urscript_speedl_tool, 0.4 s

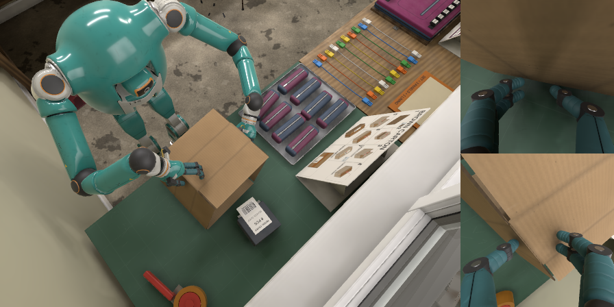R -158 919 284, 42 91 6, 86 -41 30, 60, tips 0 -39 146, 12 39 146, -12 38 146. L 8 1074 422, -28 55 -79, -87 21 45, 40, tips 0 29 146, 12 -28 147, -12 -28 147. Base. Camera 1096, -2 93 38, 100 2 0

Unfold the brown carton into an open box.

speedl(in_tool([0.022, 0.020, 0.034, 0.00, 0.00, 0.00]), a=5) # right
rq_move(136) # right
set_thumb([0.000, 0.000, 0.000]) # right
set_index([0.000, 0.000, 0.000]) # right
set_middle([0.000, 0.000, 0.000]) # right
speedl(in_tool([-0.023, -0.013, -0.175, 0.06, 0.05, 0.12]), a=5) # left
rq_move(142) # left
set_thumb([0.000, 0.027, 0.002]) # left
set_index([0.000, -0.024, 0.000]) # left
set_middle([0.000, -0.024, 0.000]) # left
set_base([0.000, 0.000, 0.000])
